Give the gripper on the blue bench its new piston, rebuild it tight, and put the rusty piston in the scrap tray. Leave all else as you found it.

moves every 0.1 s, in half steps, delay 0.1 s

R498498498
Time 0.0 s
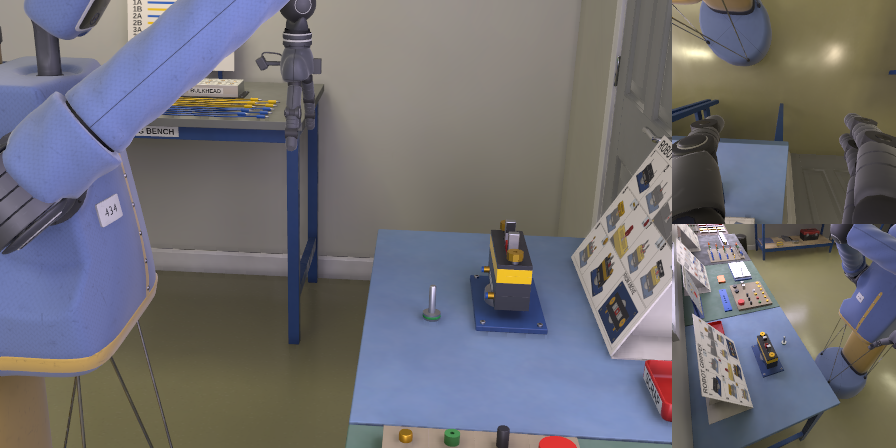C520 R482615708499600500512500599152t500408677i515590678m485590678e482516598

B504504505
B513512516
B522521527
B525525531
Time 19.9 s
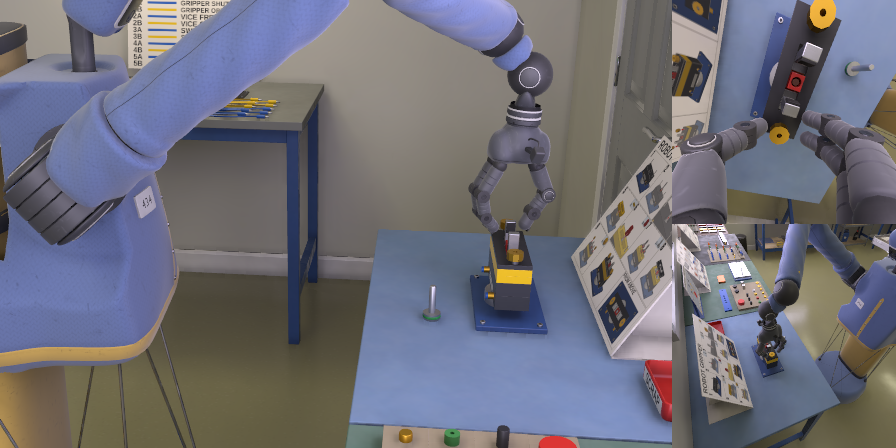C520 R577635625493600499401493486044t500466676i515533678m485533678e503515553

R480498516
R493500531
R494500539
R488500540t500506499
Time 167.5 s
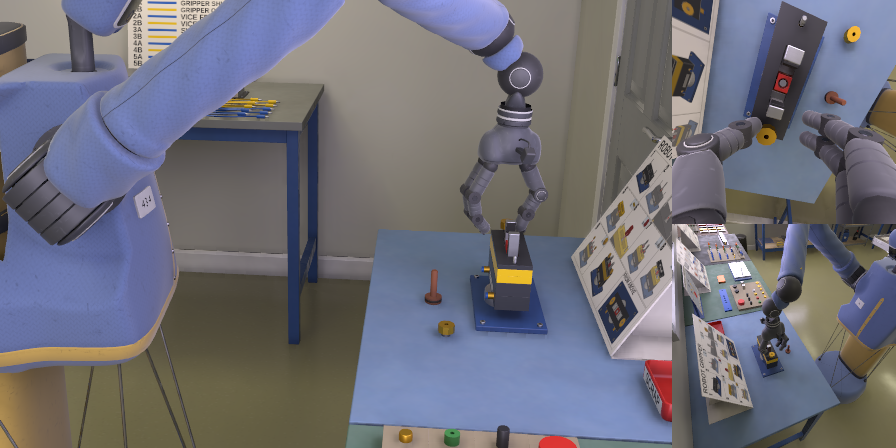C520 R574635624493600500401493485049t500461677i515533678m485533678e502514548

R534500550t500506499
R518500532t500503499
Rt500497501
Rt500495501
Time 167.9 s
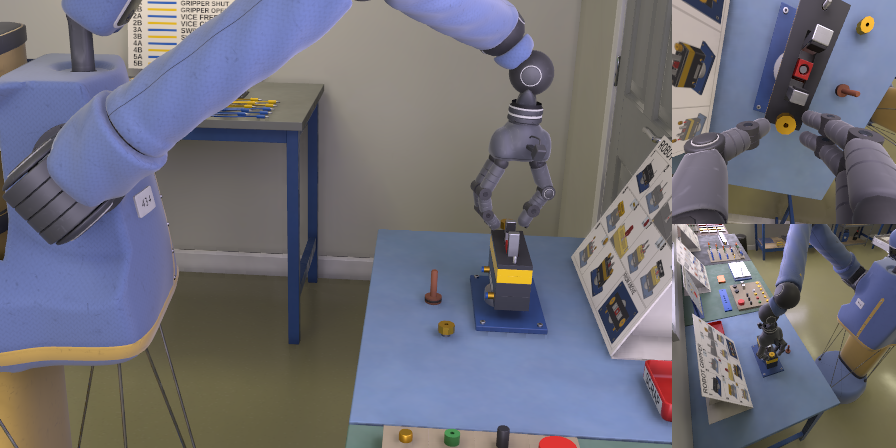C520 R580635630493600499401493486039t500471676i515533678m485533678e505516556

hold
R498498504
hold
R499498506
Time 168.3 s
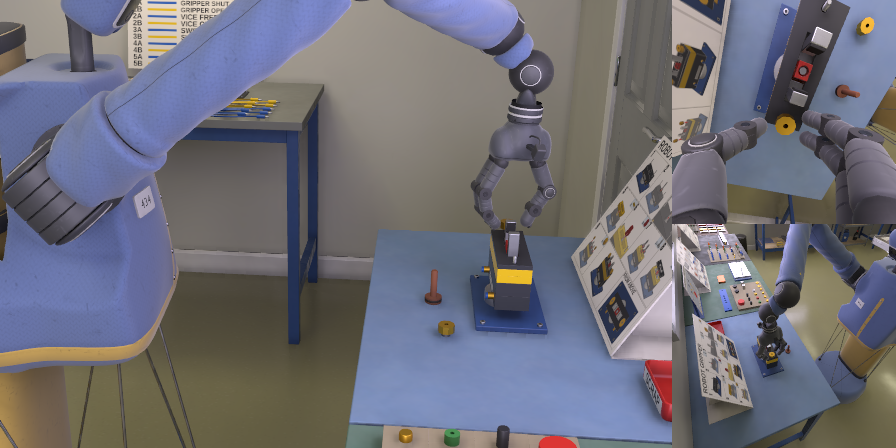C520 R580635630493600500401493485044t500466677i515533678m485533678e505516556

hold
hold
R498498502
hold
R497498506
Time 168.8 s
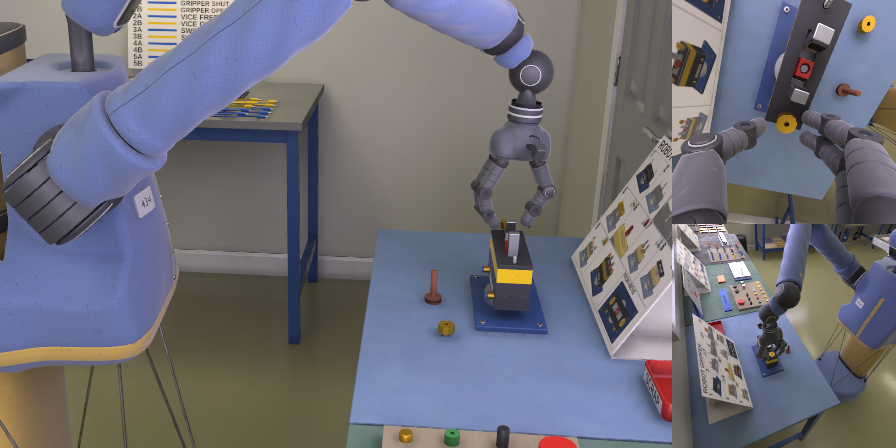C520 R580635630493600500401493485044t500466677i515533678m485533678e505516557

R483498524
R464498540
R447496528e494492497
R440496505e487488475
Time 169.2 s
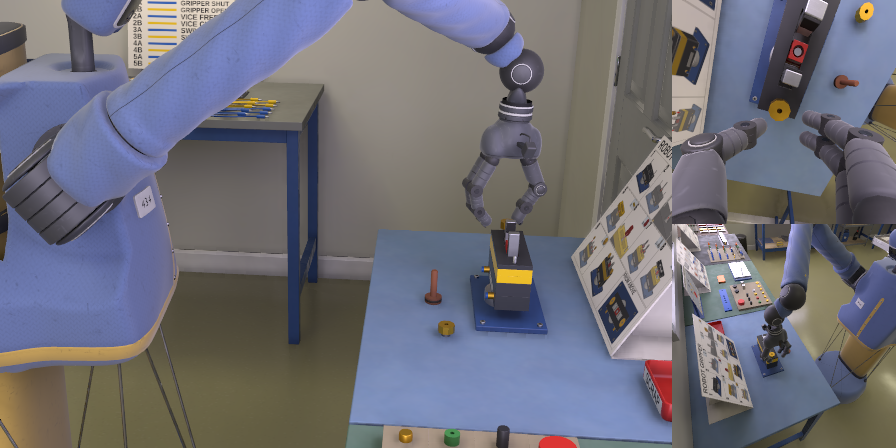C520 R575635636493600499401493485044t500466677i515533678m485533678e505516558

R464496486
R496498482
R519500488
R525500487
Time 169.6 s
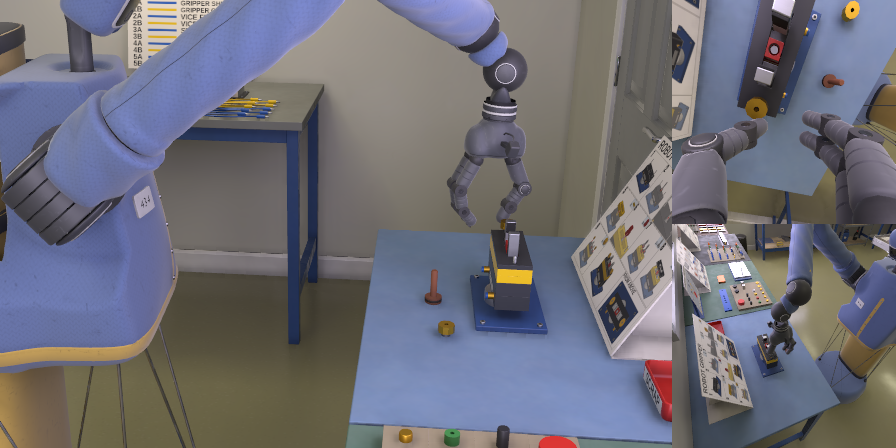C520 R570635634493600500401493485043t500467676i515533678m485533678e503514553

R520500478t500498500
R511500469t500498500
R502500464t500501500
R496500466t500506499
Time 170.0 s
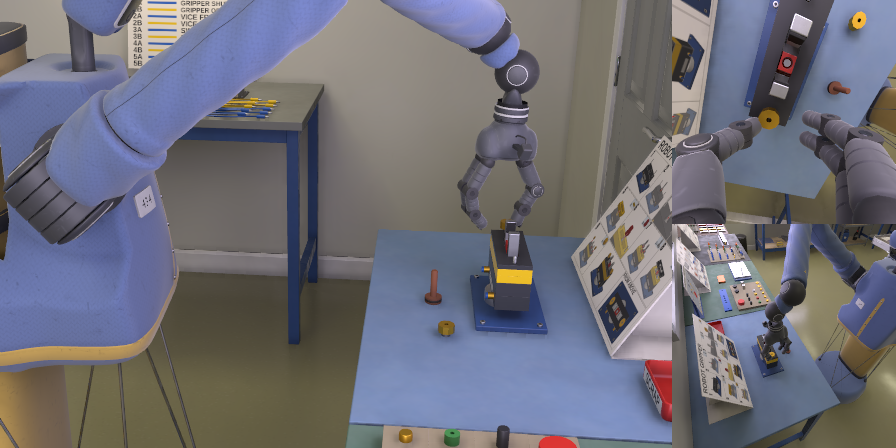C520 R574635630493600500401493484052t500458677i515533678m485533678e503514553

R497498470t500510499
R503498477t500512499
R523498505t500511499
R532498537t500508499
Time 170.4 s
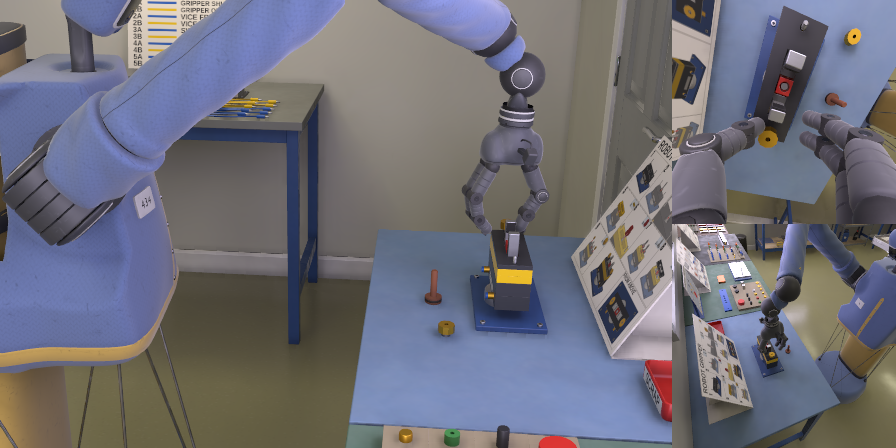C520 R576635624493600500401493485043t500467677i515533678m485533678e503515550

R511500563t500504499
R476498567t500498500e507502541
R448496540t500496500e495492507
R438494507
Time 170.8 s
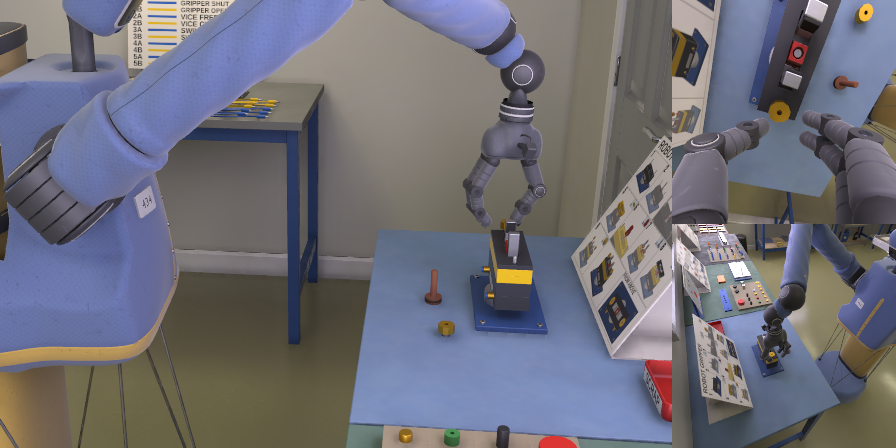C520 R574635636493600499401493485042t500468676i515533678m485533678e504515557

R464496486t500497500
R498500482
R521502488
R527500487t500498501
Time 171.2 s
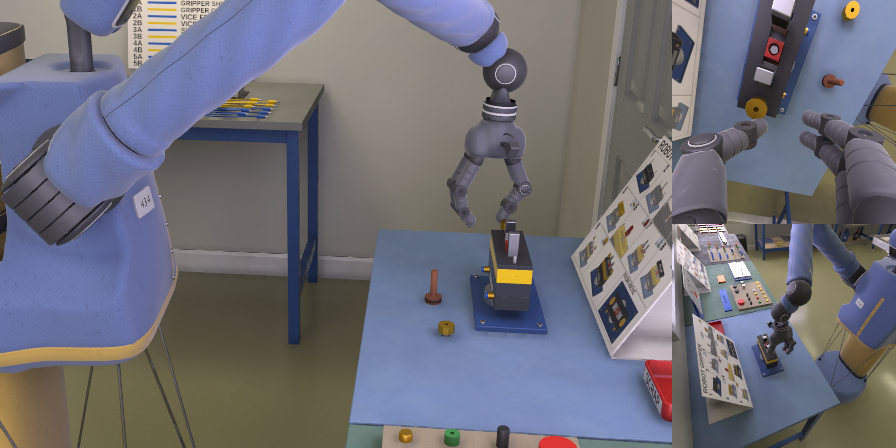C520 R570635634493600500401494485043t500468676i515533678m485533678e503514553

R520500478
R511500469t500498501
R500498466
R494498468t500506499
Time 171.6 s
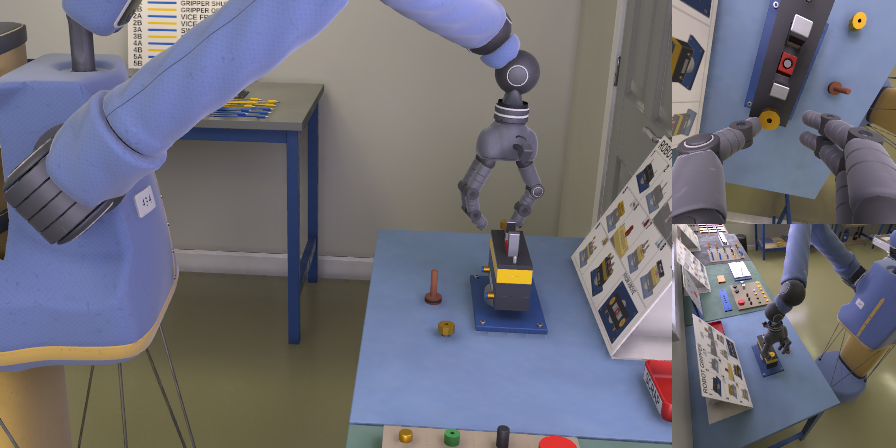C520 R574635630493600500401493484052t500459678i515533678m485533678e503515553

R497498470t500510499
R505498475t500512498
R523498503t500512498
R532500535t500508498
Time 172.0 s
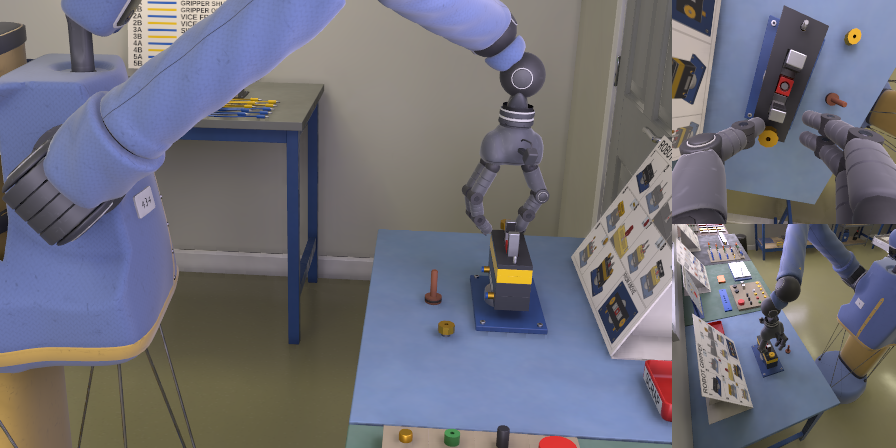C520 R576635623493600500401493485045t500465677i515533678m485533678e502514548

R511500563t500502499e517510560
R476498569t500497500
R446496542t500496501
R438496505
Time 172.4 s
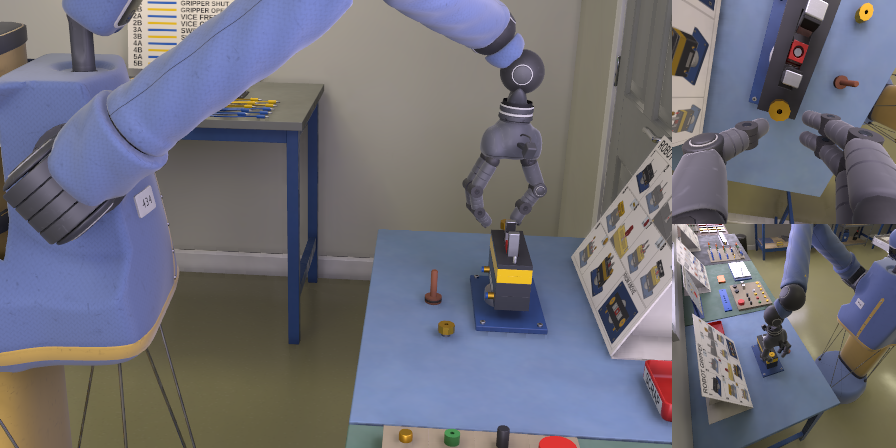C520 R575636636493600499401493485042t500468676i515533678m485533678e505516558

R466496484t500498501
R498498484
R521500488
R527500487t500498500
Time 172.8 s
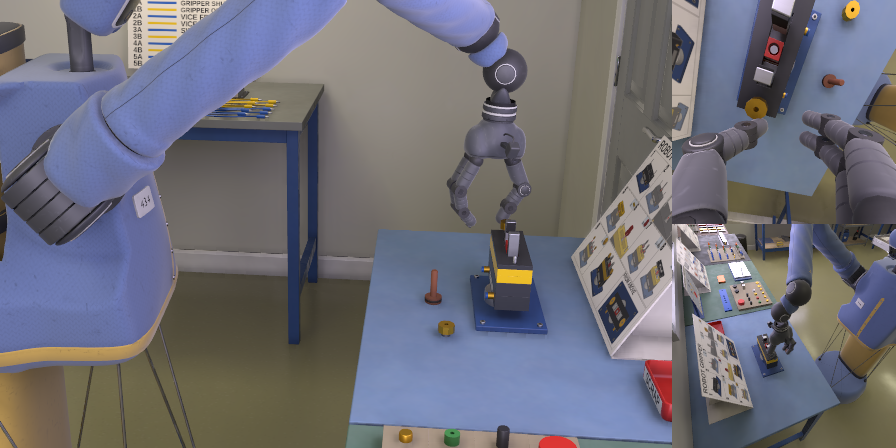C520 R571635634493600500401493485042t500468676i515533678m485533678e503515553

R520500478
R511500469t500498500
R500498466
R494498466t500506499
